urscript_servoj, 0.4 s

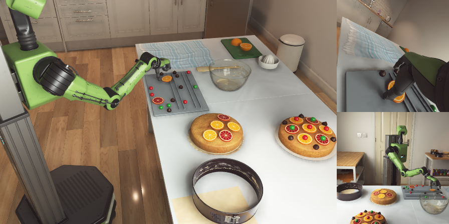R joints 40 -12 78 -65 -12, 716 -24 38, 28 7 -96, 92 26 29, 55, tips 15 -1 124, 15 95 125, 6 43 74, -10 40 66. Torso joints 537. Base. Camera -259 -1182 907, 52 60 -61, 75 -66 0
servoj([0.6979, -0.2155, 1.3635, -1.1409, -0.2153])
rq_move(109)
set_thumb([0.015, -0.001, 0.124])
set_index([0.015, 0.095, 0.125])
set_middle([0.006, 0.043, 0.074])
set_ring([-0.010, 0.040, 0.066])
set_torso([0.537])
set_base([0.000, 0.000, 0.0000])

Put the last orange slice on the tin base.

servoj([0.7326, -0.1933, 1.2988, -1.1080, -0.1726])
rq_move(108)
set_index([0.015, 0.094, 0.125])
set_base([0.000, 0.000, -0.0002])
